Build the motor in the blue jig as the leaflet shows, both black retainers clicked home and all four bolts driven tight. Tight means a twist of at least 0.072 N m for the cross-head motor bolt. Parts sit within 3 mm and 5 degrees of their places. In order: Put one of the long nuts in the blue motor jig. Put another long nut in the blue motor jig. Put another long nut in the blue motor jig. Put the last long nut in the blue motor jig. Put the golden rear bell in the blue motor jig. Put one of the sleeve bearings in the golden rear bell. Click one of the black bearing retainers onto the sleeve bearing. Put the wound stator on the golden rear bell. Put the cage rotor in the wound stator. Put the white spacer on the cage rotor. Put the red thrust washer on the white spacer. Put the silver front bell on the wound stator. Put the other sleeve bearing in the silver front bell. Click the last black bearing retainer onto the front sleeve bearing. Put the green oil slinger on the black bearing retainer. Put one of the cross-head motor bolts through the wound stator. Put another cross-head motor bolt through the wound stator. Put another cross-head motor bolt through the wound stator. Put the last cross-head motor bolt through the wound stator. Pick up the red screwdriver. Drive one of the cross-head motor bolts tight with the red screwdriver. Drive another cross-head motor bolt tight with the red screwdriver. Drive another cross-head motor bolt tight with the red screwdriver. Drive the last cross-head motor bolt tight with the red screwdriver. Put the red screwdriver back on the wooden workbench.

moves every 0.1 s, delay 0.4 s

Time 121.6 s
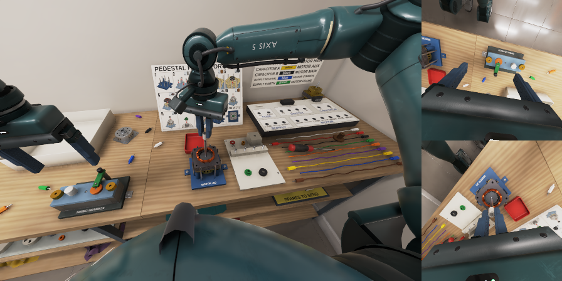C544 R496572328500600500406500535013e570508316 L424563296500600500401501484102e369523245 E490545

hold
R500502500
R500504500
R500504500
R500503500
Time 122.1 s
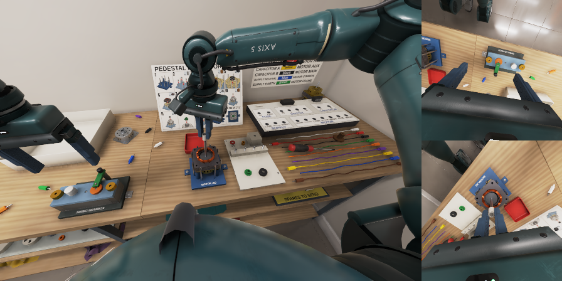C544 R496573328500600500406500535013e570508316 L424563296500600500401500484102e369523245 E490545

R500504500
hold
hold
hold
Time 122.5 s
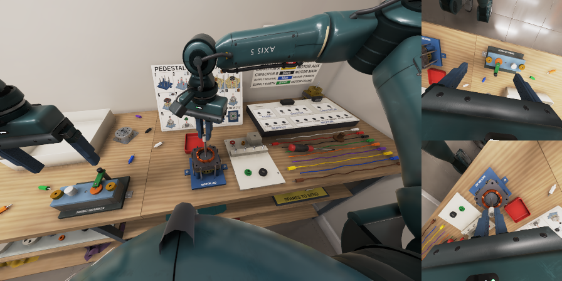C544 R496574328500600500406500535013e570509316 L424563296500600500401500484102e369523245 E490545

R500511500
R500521500e498506503
R500526500
R500525501
R500525500
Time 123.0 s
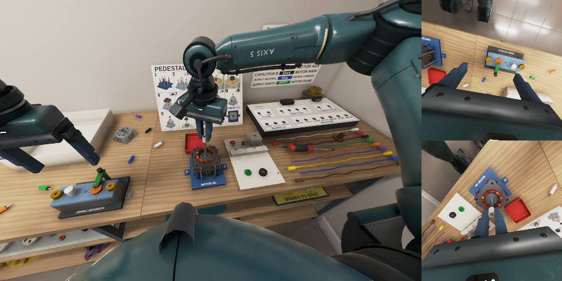C544 R496575328500600500406500535013e570510316 L424563296500600500401500484102e369523245 E490545

R500523500
R499518500
R499511500
R500506500
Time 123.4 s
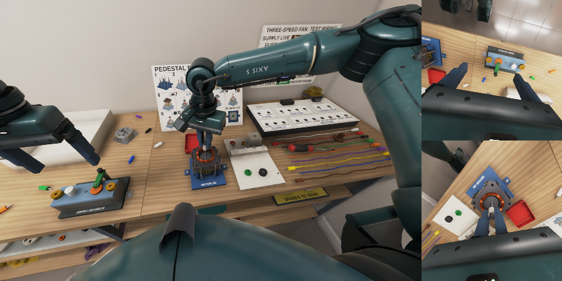C544 R496586328500600500406500535013e569515318 L424563296500600500401500484102e369523245 E490545

R500504500
R500503500
hold
hold
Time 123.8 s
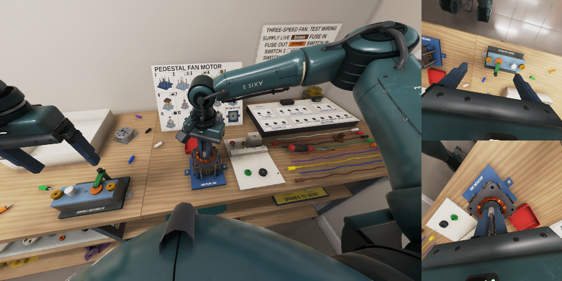C544 R496593328500600500406500535013e568518319 L424563296500600500401500484102e369523245 E490545

hold
R499501501500500500510
R499500501500500500508
R500500500
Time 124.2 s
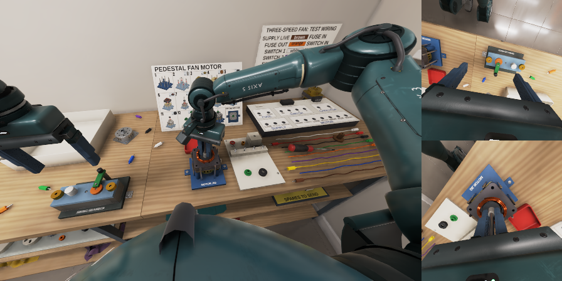C544 R496594328501600500406501535013e568518319 L424563296500600500401500484102e369523245 E490545

hold
hold
hold
hold
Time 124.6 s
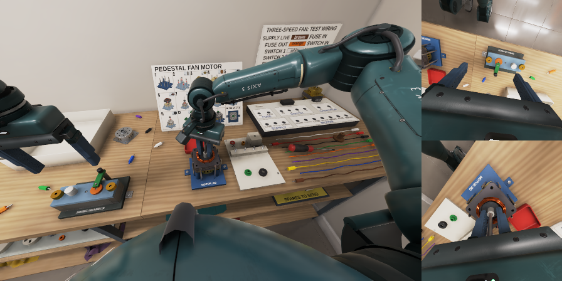C544 R496594328501600500406501535021e568518319 L424563296500600500401500484102e369523245 E490545

hold
R500481500
R500461500500500500514
R500450500e505476491
R501448500e504474489
R502446501500499500500e503476489
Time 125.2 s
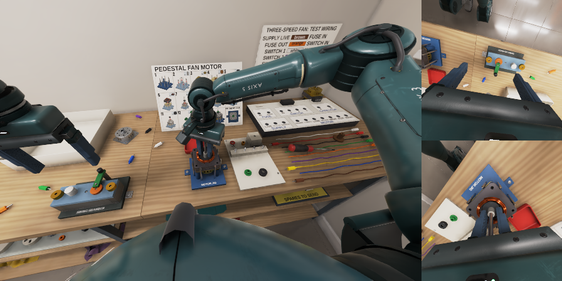C544 R496591328501600500406501535021e568517319 L424563296500600500401500484102e369523245 E490545

R502446502e502479490
R503447503500498500500e501480490
R505448505500497500500
R508450509499496500500
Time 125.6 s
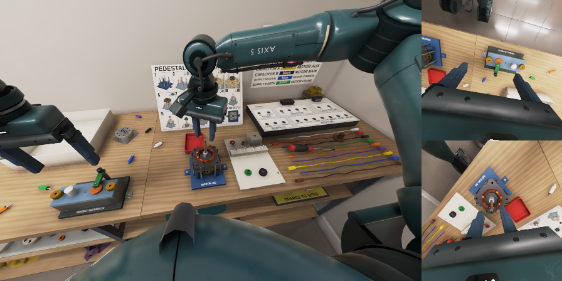C544 R497568328500600500406500534035e570506314 L424563296500600500401500484102e369523245 E490545

R513454514499494500500
R522471525500488499500
R531488535500484499500
R535499540500482500500e514510502
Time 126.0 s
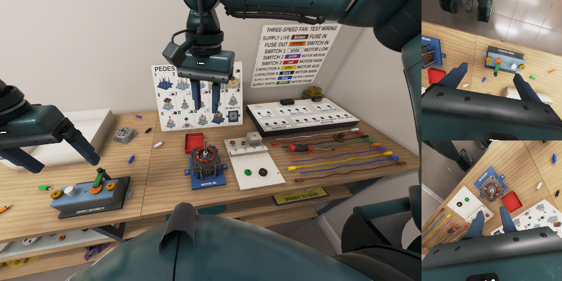C544 R499545331500600500405500530035e571498310 L424563296500600500401500484102e369523245 E490545

R535503540500482500500e513510502
R532510537501483500500e511513504
R527520532501485500500e510515505
R519536522500489499500
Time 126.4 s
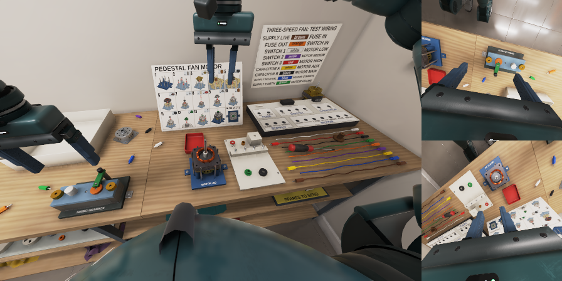C544 R511537344500600500400500509035e575500310 L424563296500600500401500484102e369523245 E490545

R511547513500494499500
R506552507501497500500
R503553505501498500500
R502553503500499500500
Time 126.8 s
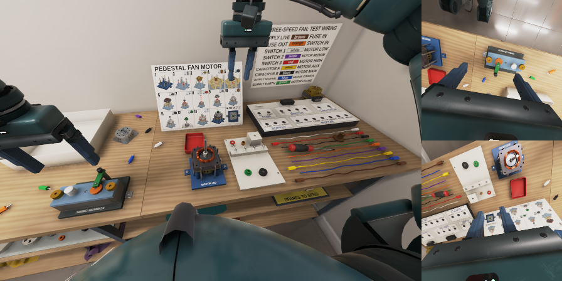C544 R522546358500600500401500487035e580507312 L424563296500600500401500484102e369523245 E490545

R502553503500499500500e505520504
R502553502e503519504
R501553502
R501553501500499500500
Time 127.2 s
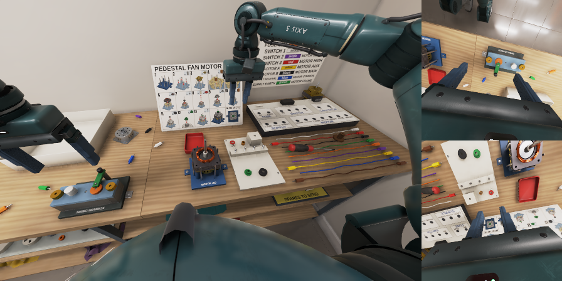C544 R524569360500600500401500484035e584517315 L424563296500600500401501484102e369523245 E490545

R501553501
R501551501
R500545501
R500530500
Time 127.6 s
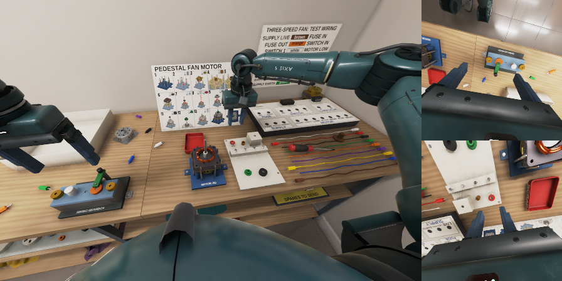C544 R525592361500600500402500482035e585527317 L424563296500600500401500484102e369523245 E490545

R500514500
hold
hold
hold
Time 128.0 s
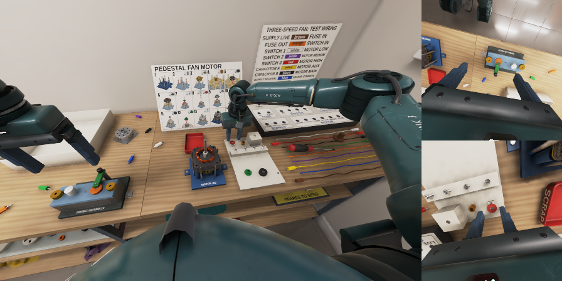C544 R525611361500600500402500482035e583536318 L424563296500600500401500484102e369523245 E490545

R500500500
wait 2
R500505501
R500510501500500500496
R500508501
R500502500500500500496
hold
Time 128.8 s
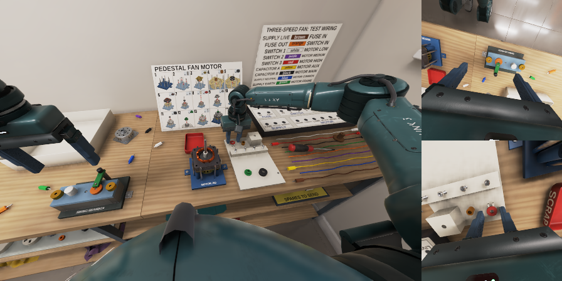C544 R525613361500600500402500482035e583537318 L424563296500600500401500484102e369523245 E490545

R500499500500500500496
hold
R500500500500500500496
hold
